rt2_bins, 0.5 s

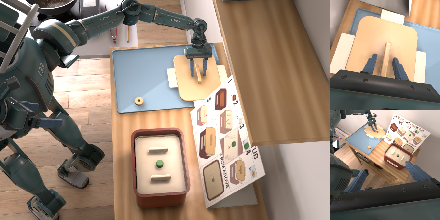R 314 -97 447, 31 67 -67, 94 -14 30, 110. L 455 601 34, 35 -44 -82, -77 -64 1, 44. Base. Camera 880 -430 1340, -28 49 -82, 84 54 4

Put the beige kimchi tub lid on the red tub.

0 128 128 128 128 128 128 0 128 128 127 128 128 128 242 128 128 128
